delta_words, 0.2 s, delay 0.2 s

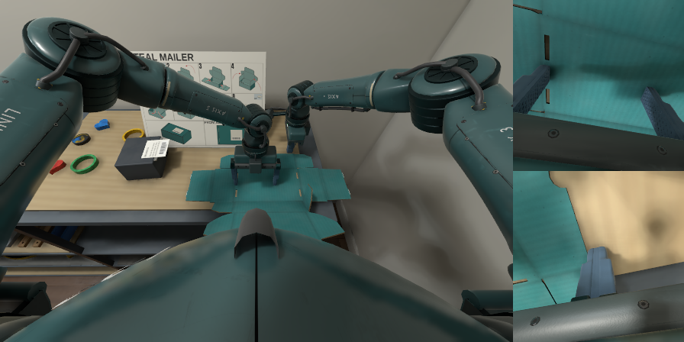R 119 486 482, -1 100 2, 0 -2 100, 0. L -2 485 343, 0 99 -11, 100 0 0, 109. Base. Head 0 52. Camera 509, 0 79 62, 100 0 0

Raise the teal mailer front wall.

R left 1 down 10 away 2 tipaway 0 open 1 L down 12 ccw 1 tipleft 1 open 1 B500500500
